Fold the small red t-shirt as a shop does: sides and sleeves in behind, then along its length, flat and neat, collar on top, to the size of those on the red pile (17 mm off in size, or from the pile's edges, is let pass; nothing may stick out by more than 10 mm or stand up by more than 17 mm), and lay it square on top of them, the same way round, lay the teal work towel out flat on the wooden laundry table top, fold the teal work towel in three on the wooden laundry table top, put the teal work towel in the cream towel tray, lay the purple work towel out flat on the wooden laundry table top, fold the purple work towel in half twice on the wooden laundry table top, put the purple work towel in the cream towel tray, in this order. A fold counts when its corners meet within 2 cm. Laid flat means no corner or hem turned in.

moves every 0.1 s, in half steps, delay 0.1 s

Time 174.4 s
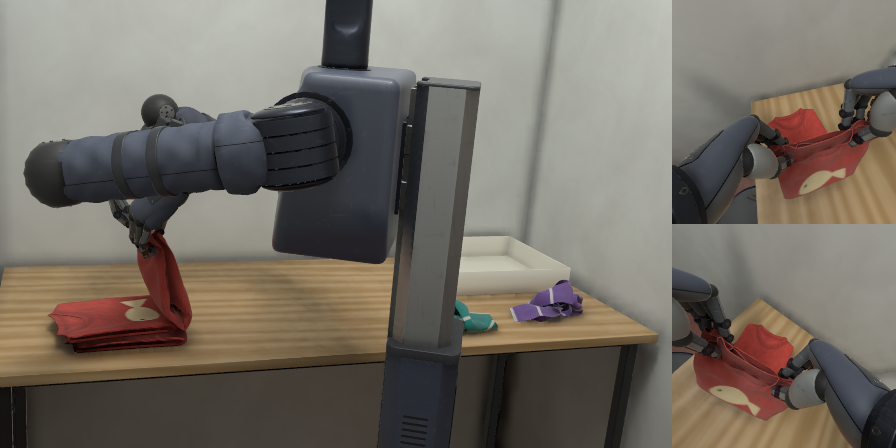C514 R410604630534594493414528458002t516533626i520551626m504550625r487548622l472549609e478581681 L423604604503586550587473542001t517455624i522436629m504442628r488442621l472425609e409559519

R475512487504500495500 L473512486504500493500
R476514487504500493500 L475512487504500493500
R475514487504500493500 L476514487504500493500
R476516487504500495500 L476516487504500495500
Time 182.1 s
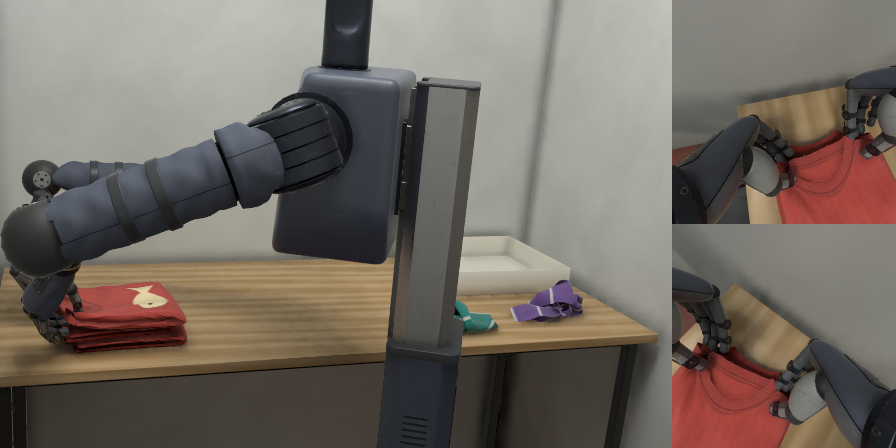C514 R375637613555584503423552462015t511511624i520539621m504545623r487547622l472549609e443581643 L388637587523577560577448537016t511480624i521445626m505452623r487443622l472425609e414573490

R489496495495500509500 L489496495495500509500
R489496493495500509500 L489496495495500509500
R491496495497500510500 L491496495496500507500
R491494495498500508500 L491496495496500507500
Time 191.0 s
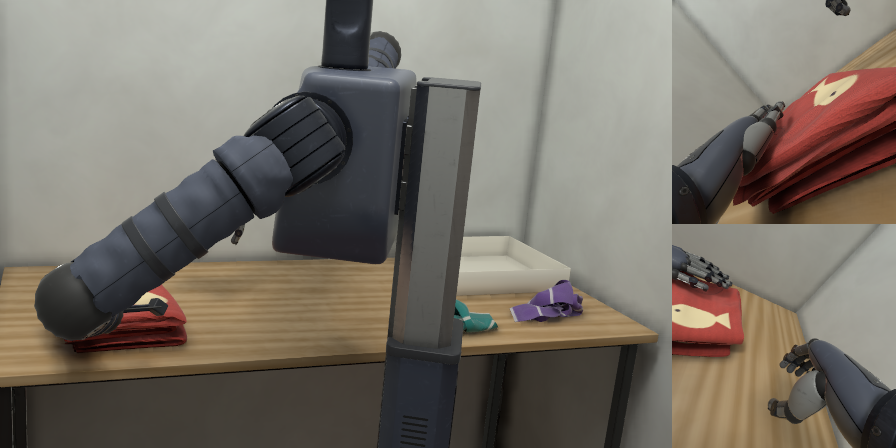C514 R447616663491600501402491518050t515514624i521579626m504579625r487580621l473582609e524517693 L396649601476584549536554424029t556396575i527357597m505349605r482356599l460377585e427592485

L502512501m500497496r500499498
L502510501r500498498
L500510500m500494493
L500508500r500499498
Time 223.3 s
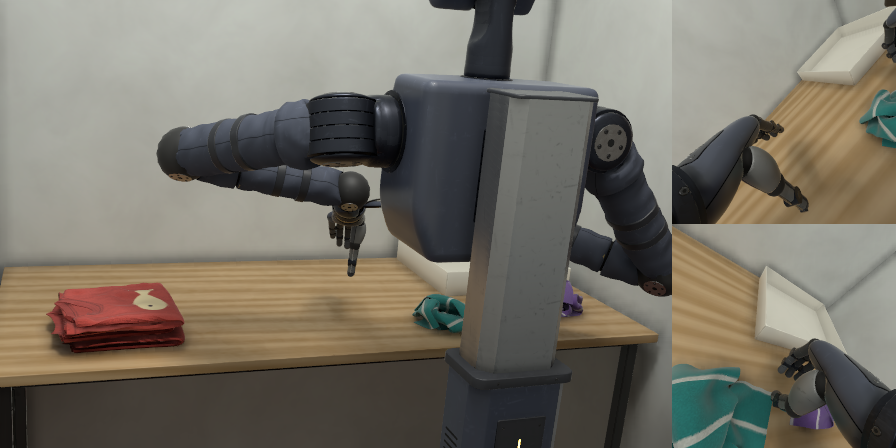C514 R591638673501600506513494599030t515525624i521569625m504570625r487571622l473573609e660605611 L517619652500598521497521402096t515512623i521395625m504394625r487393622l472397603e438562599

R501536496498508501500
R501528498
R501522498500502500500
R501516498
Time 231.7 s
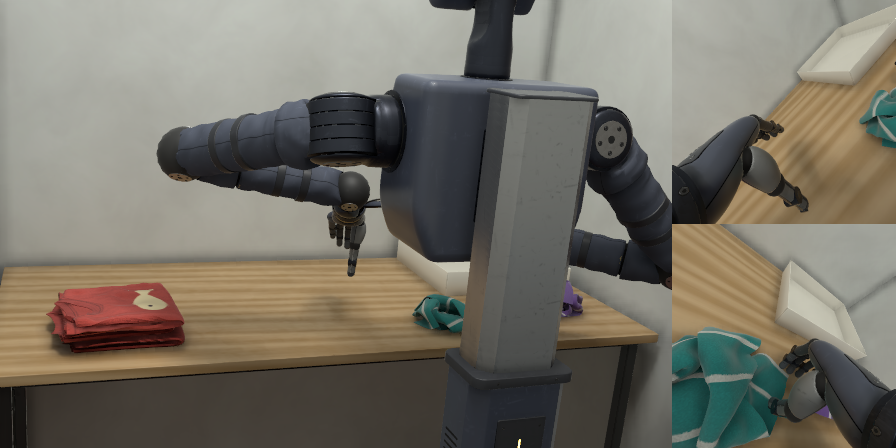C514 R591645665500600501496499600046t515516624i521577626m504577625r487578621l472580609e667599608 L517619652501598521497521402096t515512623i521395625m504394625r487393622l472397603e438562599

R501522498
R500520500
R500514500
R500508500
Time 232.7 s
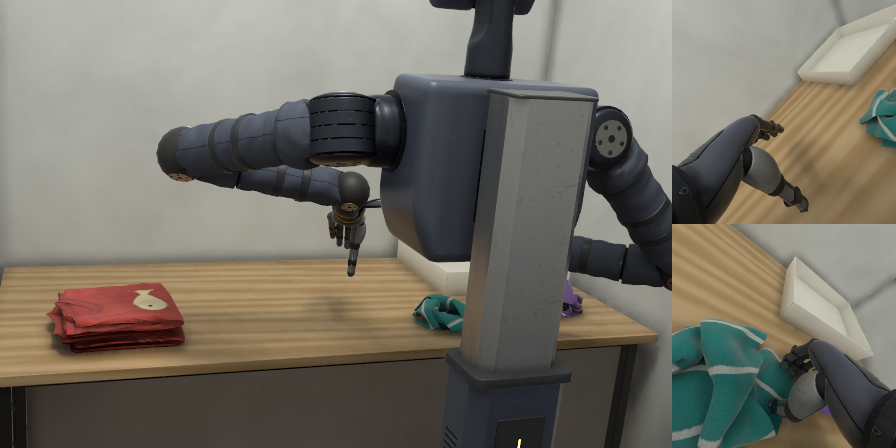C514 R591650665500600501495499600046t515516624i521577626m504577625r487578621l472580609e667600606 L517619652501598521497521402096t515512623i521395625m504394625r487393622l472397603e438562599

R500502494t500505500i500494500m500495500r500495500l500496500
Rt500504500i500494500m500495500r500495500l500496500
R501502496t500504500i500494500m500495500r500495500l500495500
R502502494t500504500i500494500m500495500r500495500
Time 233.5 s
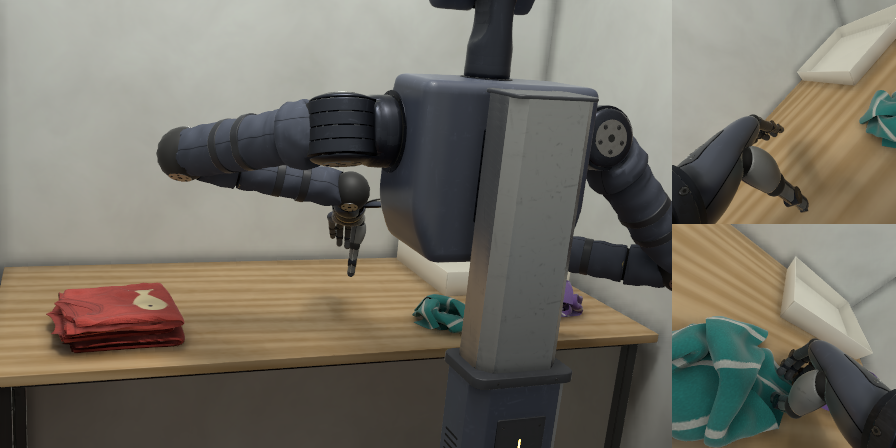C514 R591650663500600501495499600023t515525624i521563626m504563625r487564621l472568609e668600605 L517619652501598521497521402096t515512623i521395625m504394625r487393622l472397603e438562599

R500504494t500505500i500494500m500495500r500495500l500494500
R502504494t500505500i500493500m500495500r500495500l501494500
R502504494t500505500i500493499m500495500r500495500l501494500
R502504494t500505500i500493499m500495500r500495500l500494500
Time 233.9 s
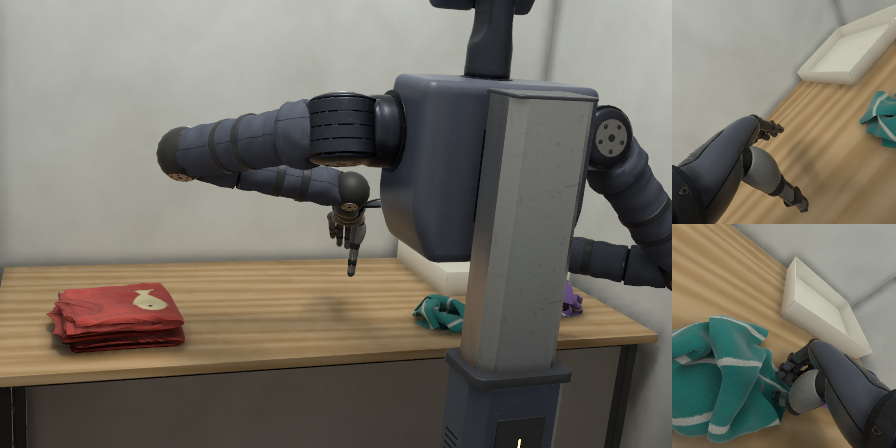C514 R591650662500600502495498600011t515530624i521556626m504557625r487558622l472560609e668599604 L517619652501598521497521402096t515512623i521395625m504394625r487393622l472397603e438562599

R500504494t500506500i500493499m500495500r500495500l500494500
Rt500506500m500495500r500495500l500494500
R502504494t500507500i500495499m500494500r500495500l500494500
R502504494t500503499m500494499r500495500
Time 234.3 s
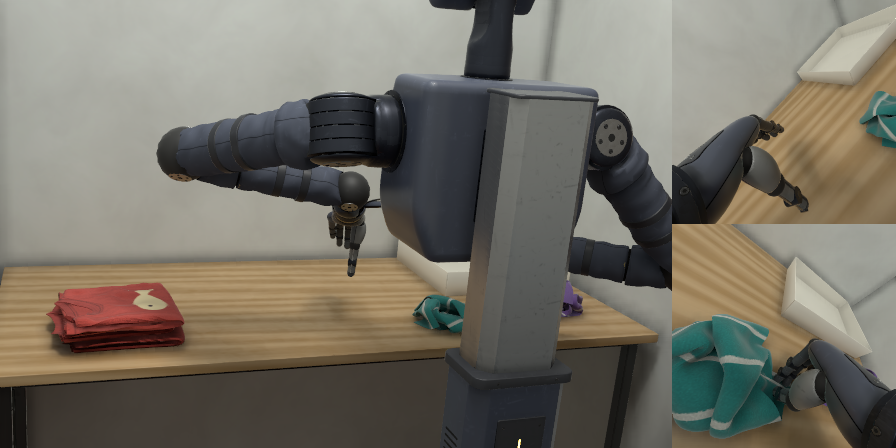C514 R591650661500600502495498600003t515533625i522551626m504552626r487552622l472553610e668599604 L517619652501598521497521402096t515512623i521395625m504394625r487393622l472397603e438562599

R501504496498500499500t501508498m500498499r500496500
Rt501515496i499493497m500496498
Rt502520494i498491496m500496497
hold
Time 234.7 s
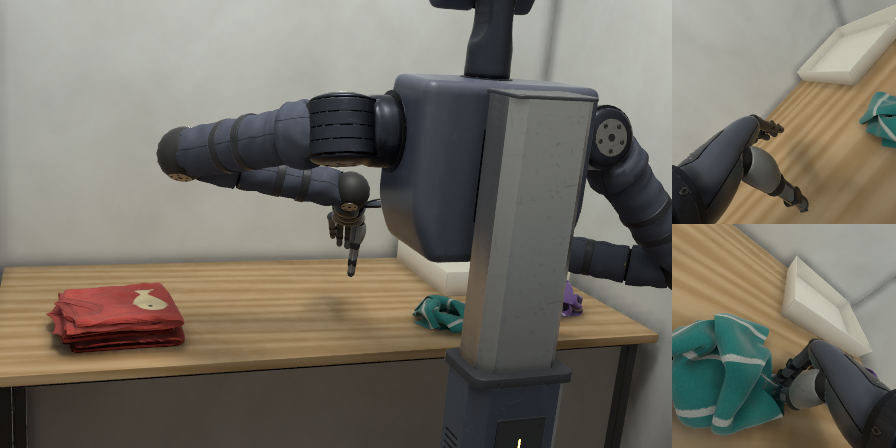C514 R591650661500600501495499600001t514534625i522549625m504550626r487548622l472549610e668599604 L517619652501598521497521402096t515512623i521395625m504394625r487393622l472397603e438562599

hold
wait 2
R501502498 L500496500
R501492498e502486501 L500486500e500486500
R501476498e502470501 L500472500e500472500
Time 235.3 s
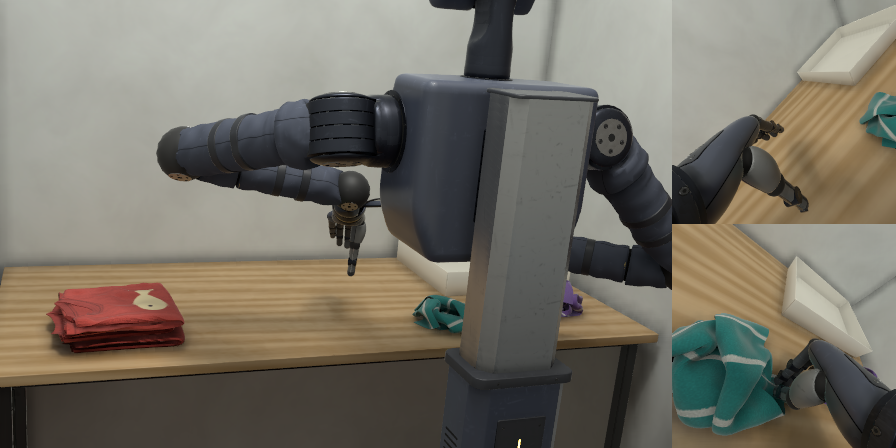C514 R591649660500600501495499600001t514534625i521548625m504551626r487547622l472549610e668598604 L517618652501598521497521402096t515512623i521395625m504394625r487393622l472397603e438561599

R502460501e502458501 L500460500e500460500
R502450501e502456501 L500450500e500454500
R500446500e501456502 L500446500e500452500
R500452500e501456502 L500454500e500456500
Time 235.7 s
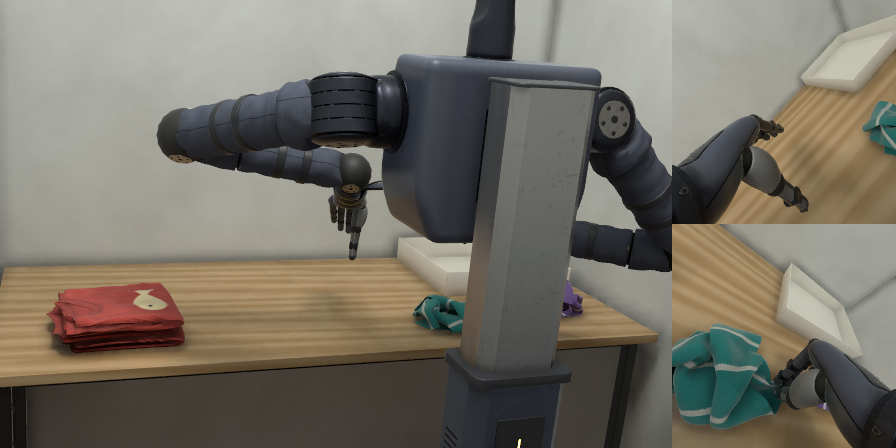C514 R592639660500600501495499600000t514534625i521548625m504551626r487547622l472549610e668589604 L517608652501598521497521402096t515512623i521395625m504394625r487393622l472397603e438552599

R500458500e500458500 L500460500e500460500
R500462500e501460498 L500462500e500460500
R498462499e500460500 L500460500e500460500
R498458499e500458500 L500458500e500458500
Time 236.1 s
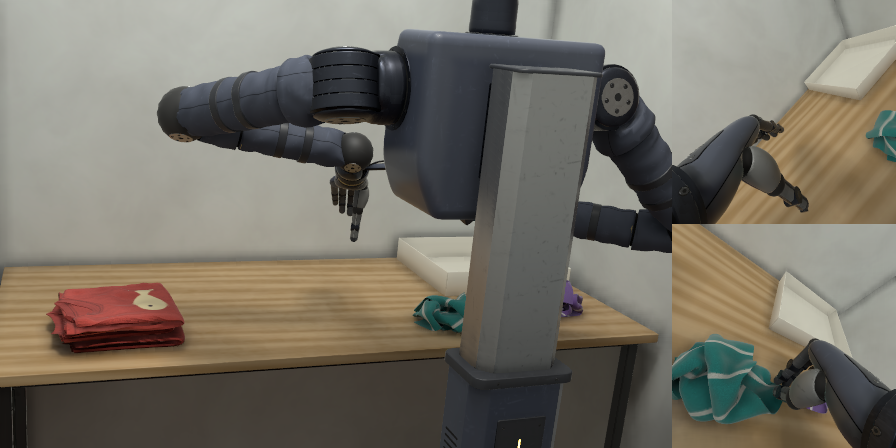C514 R592630660500600501495499600000t514534625i521548625m504551626r487547622l472549610e668580605 L517599652501598521497521402096t515512623i521395625m504394625r487393622l472397603e438543599

R500454500e500456500 L500456500e500456500
R500456500e501456498 L500458500e500456500
R500460500e501456498 L500460500e500458500
R500466500e501458498 L500466500e500462500
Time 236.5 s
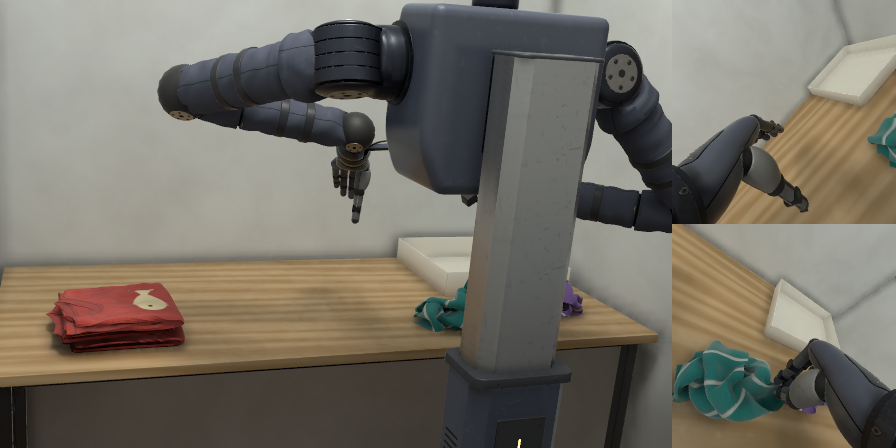C514 R592620660500600501495499600000t514534625i521548625m504551626r487547622l472549610e668571604 L517590652500598521497521402096t515512623i521395625m504394625r487393622l472397603e438533599

R500478500e501468498 L500478500e502472501
hold
hold
hold
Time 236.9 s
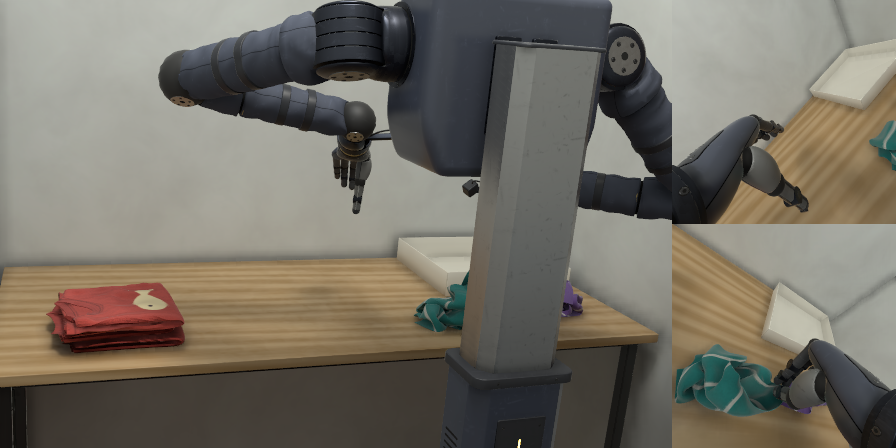C514 R591618660500600501495499600000t514534625i521548625m504551626r487547622l472549610e668567604 L517587652500598521497521402096t515512623i521395625m504394625r487393622l472397603e438530599

hold
hold
R498496501 L498498499501500498500
R495492505502498501500 L498500501
R492486508504498501500 L495504503502498494500
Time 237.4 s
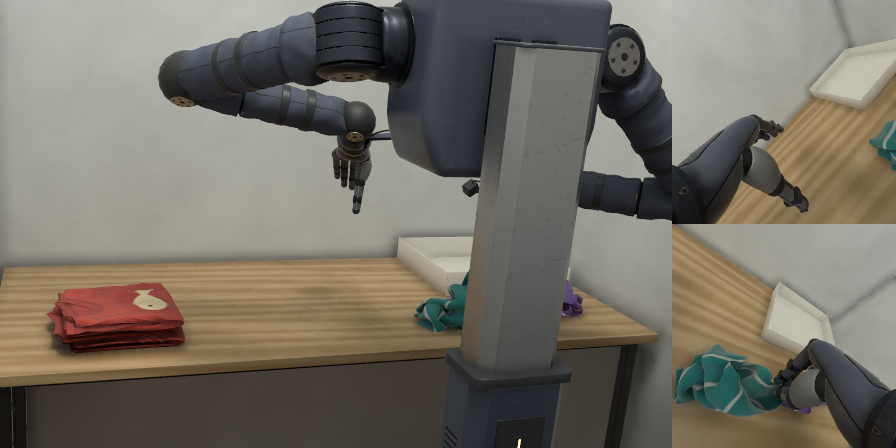C514 R591617661500600501495499600000t514534625i521548625m504551626r487547622l472549610e668567605 L516587652501598521497521402096t515512623i521395625m504394625r487393622l472397603e437530599

R488478513506498502500 L493506502501498490500
R481470518506496500500 L491506504502498486500
R475464522508496500500 L488508507504498485500
R470458525510496501500 L485512508503496482500
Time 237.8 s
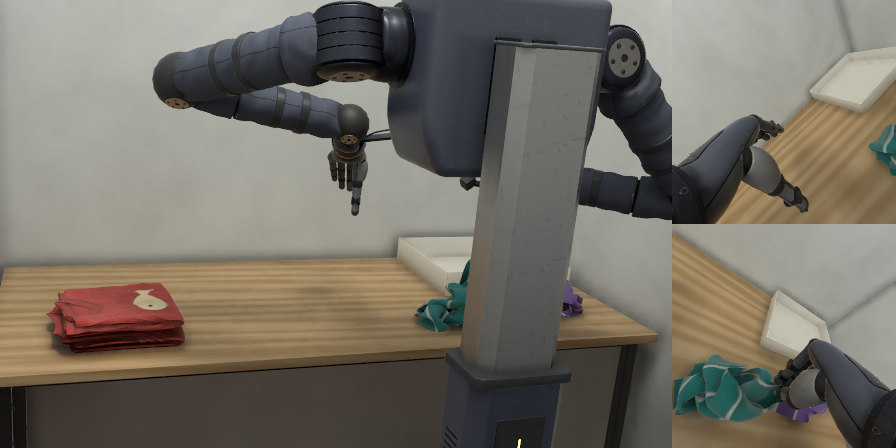C514 R589613663500600504492496600000t514534625i521548625m504551626r487547622l472549610e666568606 L516588653507597522500522402096t515512623i521395625m504394625r487393622l472397603e435531595

R470452527512494501500 L485512508503496480500
R470450527512494503500 L485512508504496478500
R468452527510494503500 L483512508504496478500
R468450527510494501500 L483512510504496478500
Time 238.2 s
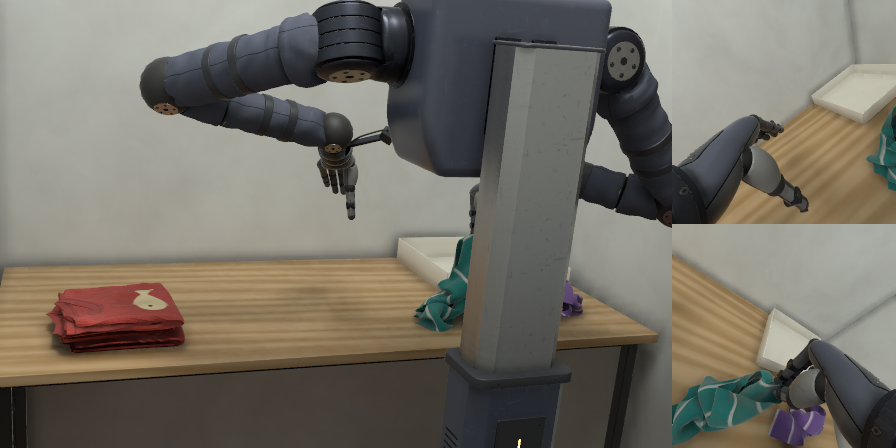C514 R582603670498599513489487599000t514534625i521548625m504551626r487547622l472549610e662571611 L513591655520595525506524403096t515512623i521395625m504394625r487393622l472397603e432533587

R468450525512494501500 L485514508503496480500
R468450525512494501500e474504534 L485514508503496480500
R468450525512494501500 L485514508504496478500
R469450523512494503500 L485514510504496478500
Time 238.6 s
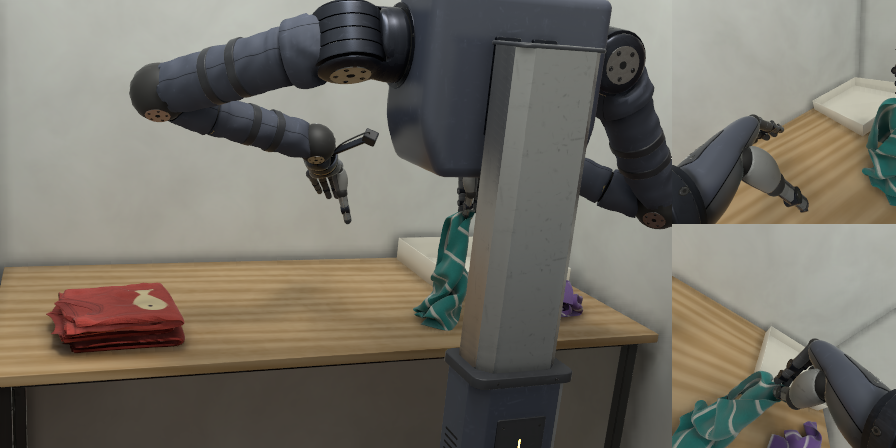C514 R574591676497598522484478596000t514534625i521548625m504551626r487547622l472549610e654573620 L510594657536589528513525404096t515512623i521395625m504394625r487393622l472397603e430536578

R468450520512494503500 L485514510504496478500
R468448520514494504500 L485512508504496478500e498510477
R468448520515496504500 L485514508504496478500
R468448518514496504500 L485514508504496478500
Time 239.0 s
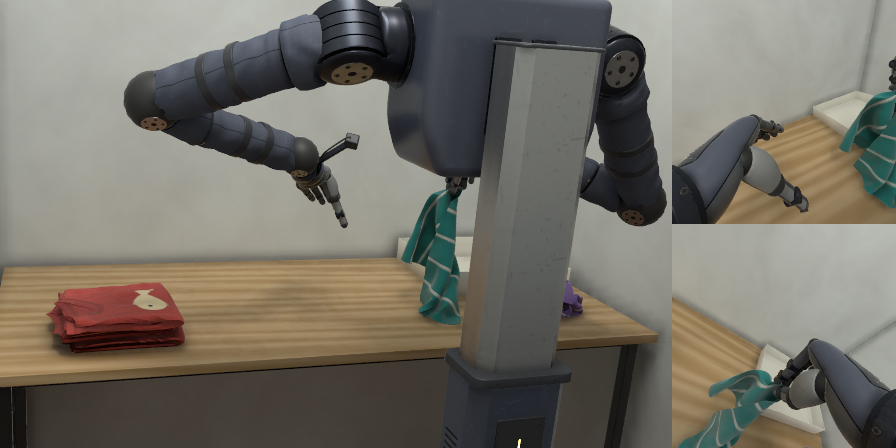C514 R567580681493595531481469593000t514534625i521548625m504551626r487547622l472549610e647574626 L507596660549581532520525405096t515512623i521395625m504394625r487393622l472397603e429538573

R468448518514496504500 L485514508504494478500
R468448518514494504500 L485514508503494480500
R468450518514494504500e472494534 L485514508503496480500
R468448518515494504500 L485514508504496478500
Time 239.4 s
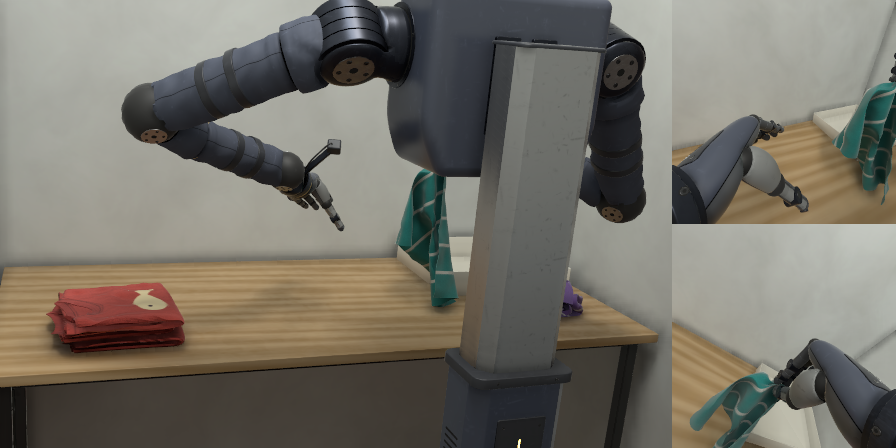C514 R560569686490591540478459589000t514534625i521548625m504551626r487547622l472549610e640573633 L504599662560572535527523407096t515512623i521395625m504394625r487393622l472397603e431544567

R469448516515496504500 L485514508504496478500
R467448514514496504500 L487514509504496478500
R467448514514494504500 L487514509503496480500
R472452513514494504500 L489514509503496482500
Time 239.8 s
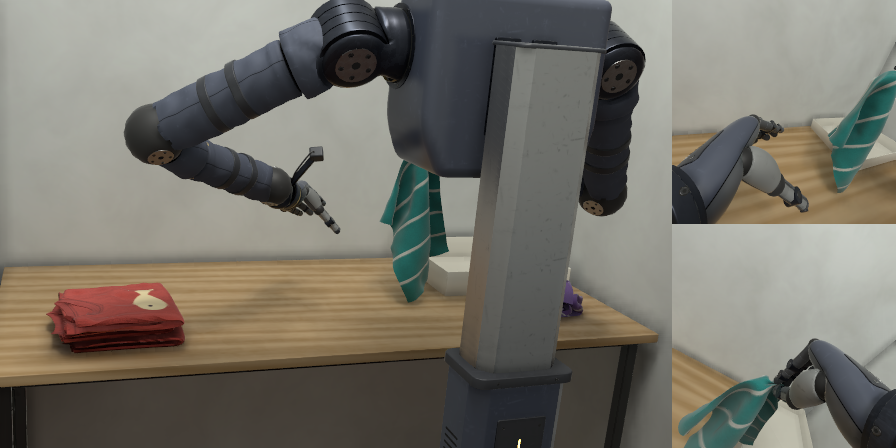C514 R554559689486587548477450584000t514534625i521548625m504551626r487547622l472549610e634573637 L502601664568562538532521408096t515512623i521395625m504394625r487393622l472397603e433550562

R474458512512496503500 L490512508503496482500
R479466509510498503500 L493510504502496486500
R484472506507498504500e485488517 L493508504501498490500
R489480503 L493504502502498492500
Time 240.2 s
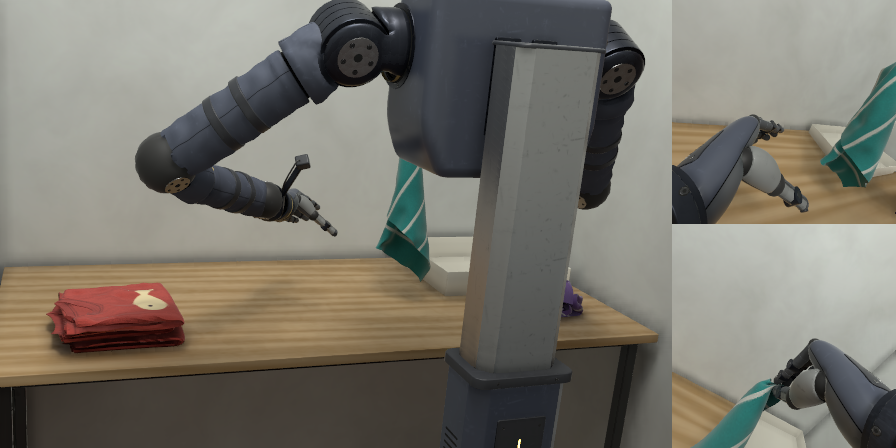C514 R548549692483582555475442578000t514534625i521548625m504551626r487547622l472549610e628570643 L500604665575552541538518409096t515512623i521395625m504394625r487393622l472397603e440561555

R493490502502498501500 L498502501
R498496501
hold
L500500500
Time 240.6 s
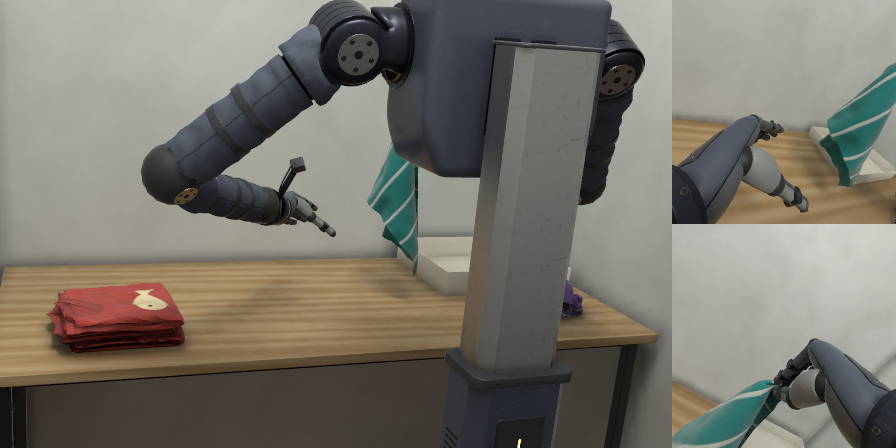C514 R546547693482581556475441577000t514534625i521548625m504551626r487547622l472549610e627569644 L499604666576550542538518409096t515512623i521395625m504394625r487393622l472397603e441562554

hold
hold
hold
hold
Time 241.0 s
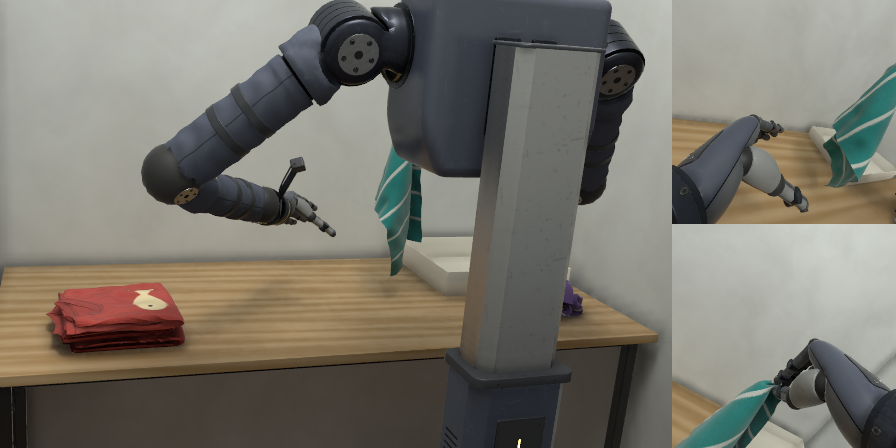C514 R546547693482581556475441577000t514534625i521548625m504551626r487547622l472549610e627569644 L499604666576550542539518409096t515512623i521395625m504394625r487393622l472397603e441562554

hold
hold
hold
hold
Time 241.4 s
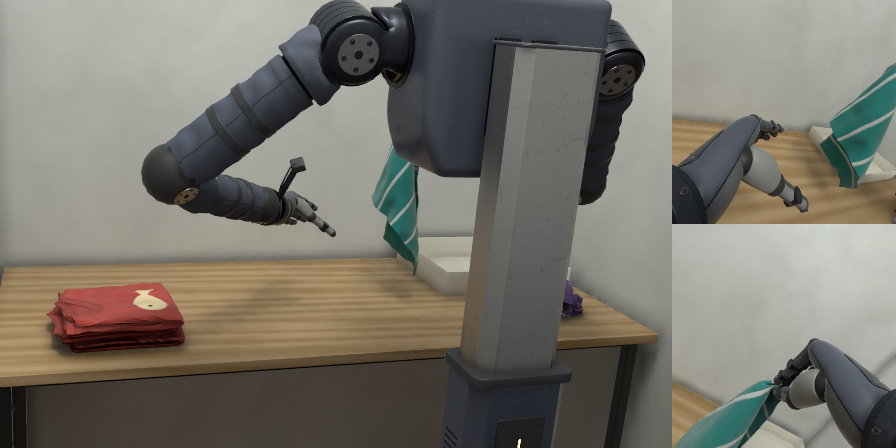C514 R546547693482581556475441577000t514534625i521548625m504551626r487547622l472549610e627570644 L499604666576550542539518409096t515512623i521395625m504394625r487393622l472397603e441562554

hold
hold
hold
hold
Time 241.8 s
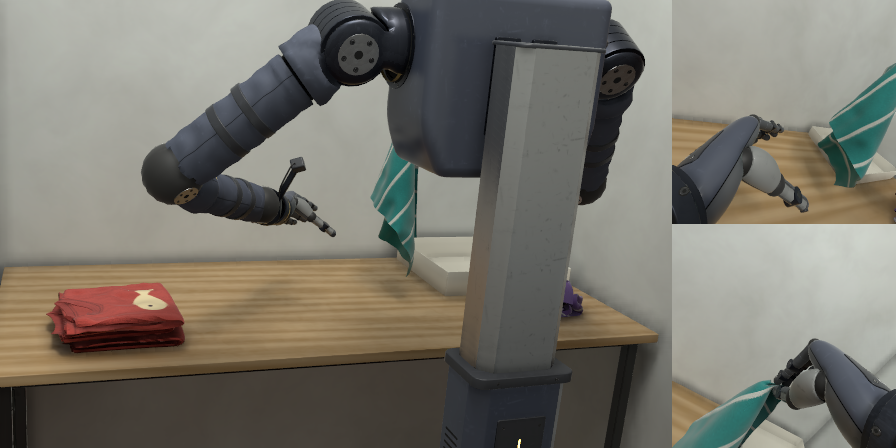C514 R546547693482581556475441577000t514534625i521548625m504551626r487547622l472549610e627570644 L499604666576550542539518409096t515512623i521395625m504394625r487393622l472397603e441562554

hold
hold
hold
hold
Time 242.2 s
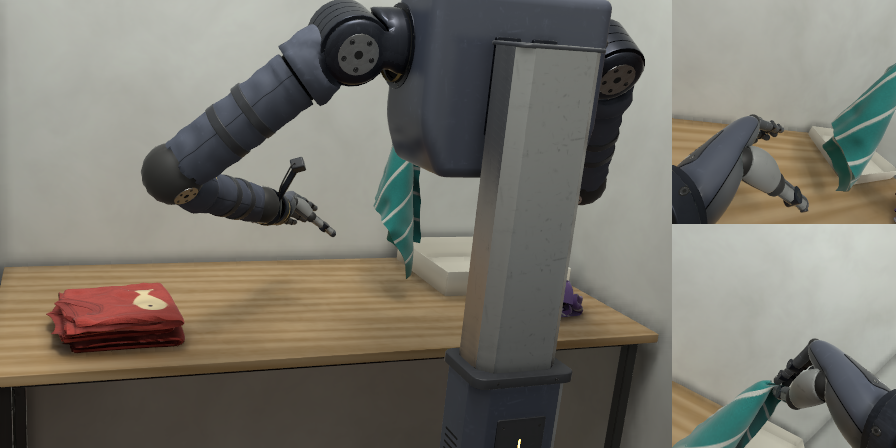C514 R546547693482581556475441577000t514534625i521548625m504551626r487547622l472549610e627570644 L499604666576550542539518409096t515512623i521395625m504394625r487393622l472397603e441562554

hold
hold
hold
hold
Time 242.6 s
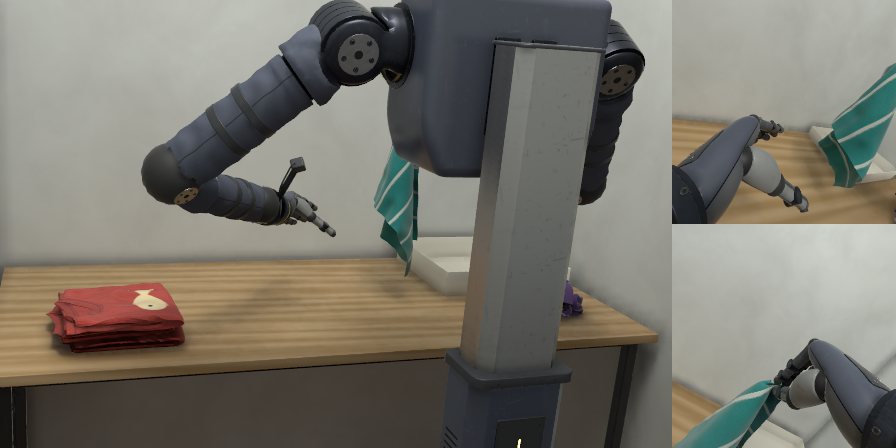C514 R546547693482581556475441577000t514534625i521548625m504551626r487547622l472549610e627570644 L499604666576550542539518409096t515512623i521395625m504394625r487393622l472397603e441562554

hold
hold
hold
hold
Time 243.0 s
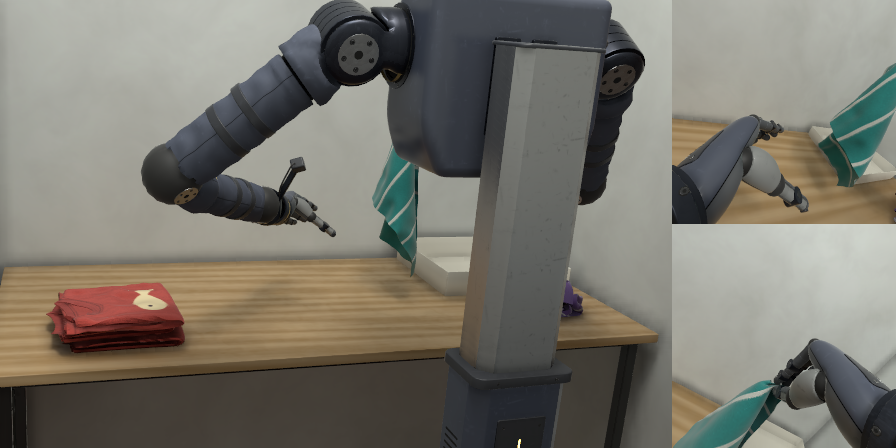C514 R546547693482581556475441577000t514534625i521548625m504551626r487547622l472549610e627570644 L499604666576550542539518409096t515512623i521395625m504394625r487393622l472397603e441562554

hold
hold
hold
hold
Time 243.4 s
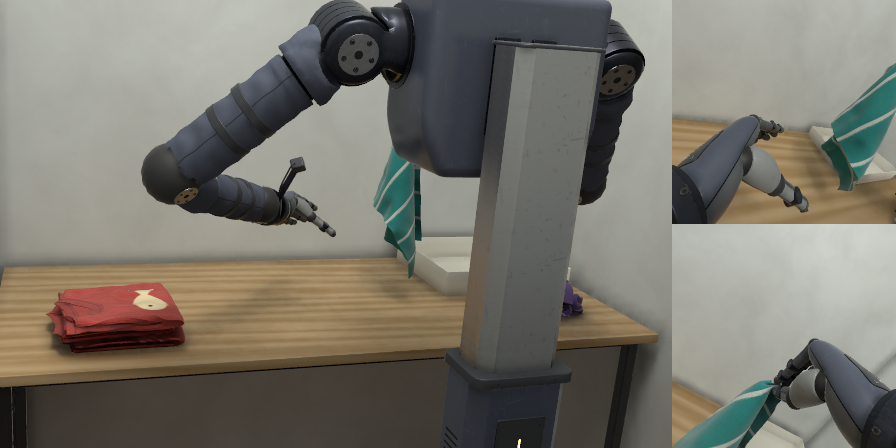C514 R546547693482581556475441577000t514534625i521548625m504551626r487547622l472549610e627570644 L499604666576550542539518409096t515512623i521395625m504394625r487393622l472397603e441562554

hold
hold
hold
hold
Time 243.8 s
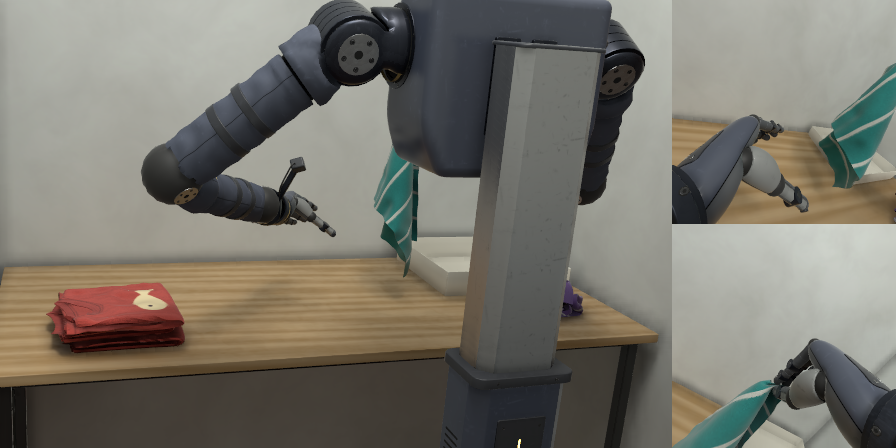C514 R546547693482581556475441577000t514534625i521548625m504551626r487547622l472549610e627570644 L499604666576550542539518409096t515512623i521395625m504394625r487393622l472397603e441562554

hold
hold
hold
hold
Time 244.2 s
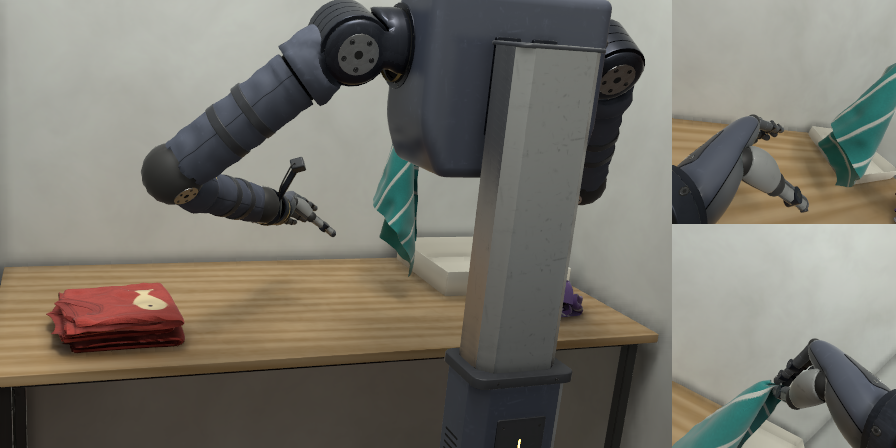C514 R546547693482581556475441577000t514534625i521548625m504551626r487547622l472549610e627570644 L499604666576550542539518409096t515512623i521395625m504394625r487393622l472397603e441562554

hold
hold
hold
hold
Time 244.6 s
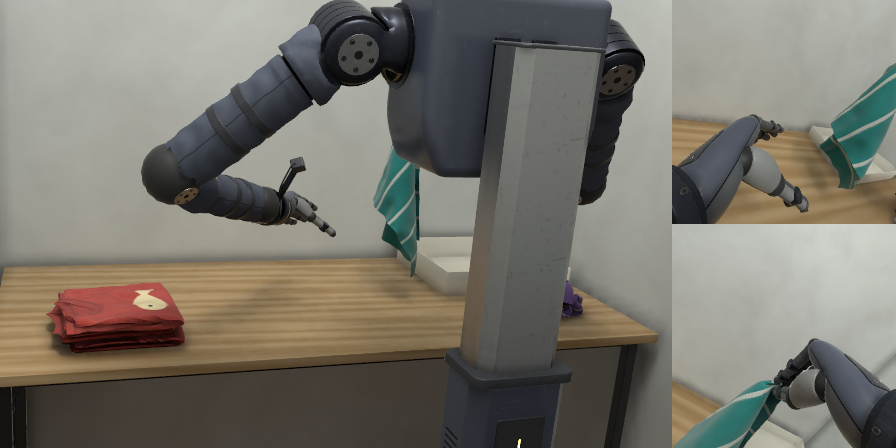C514 R546547693482581556475441577000t514534625i521548625m504551626r487547622l472549610e627570644 L499604666576550542539518409096t515512623i521395625m504394625r487393622l472397603e441562554

hold
hold
hold
hold
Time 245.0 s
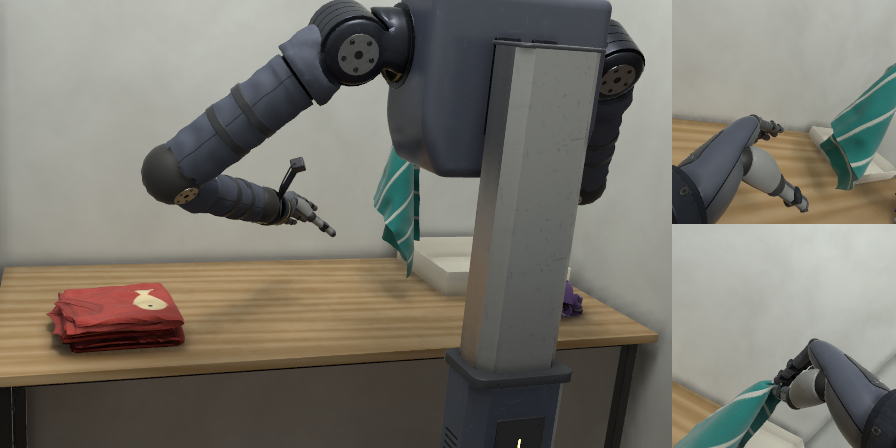C514 R546547693482581556475441577000t514534625i521548625m504551626r487547622l472549610e627570644 L499604666576550542539518409096t515512623i521395625m504394625r487393622l472397603e441562554

hold
hold
hold
hold
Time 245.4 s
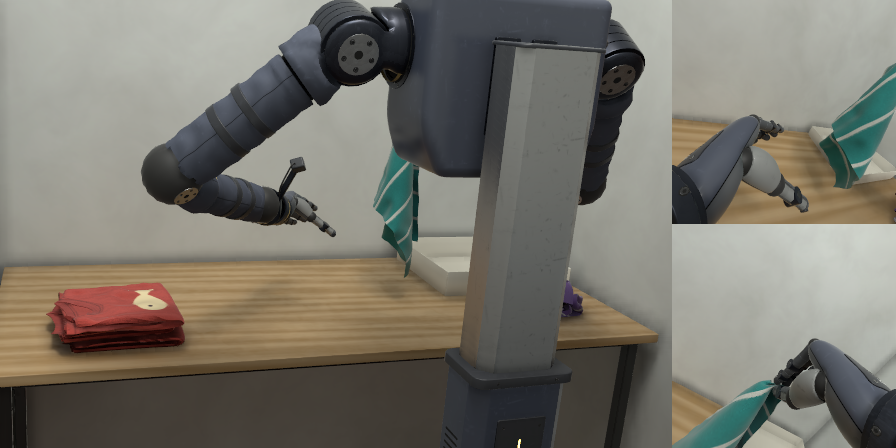C514 R546547693482581556475441577000t514534625i521548625m504551626r487547622l472549610e627570644 L499604666576550542539518409096t515512623i521395625m504394625r487393622l472397603e441562554

hold
hold
hold
hold
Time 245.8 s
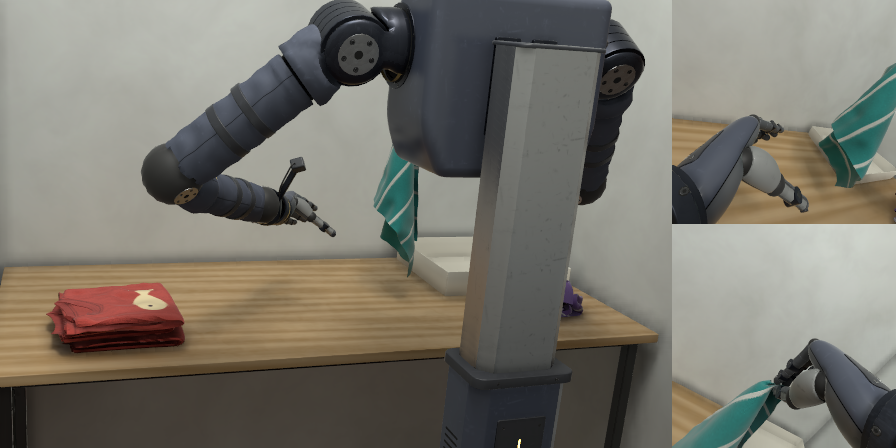C514 R546547693482581556475441577000t514534625i521548625m504551626r487547622l472549610e627570644 L499604666576550542539518409096t515512623i521395625m504394625r487393622l472397603e441562554

hold
hold
hold
hold
hold
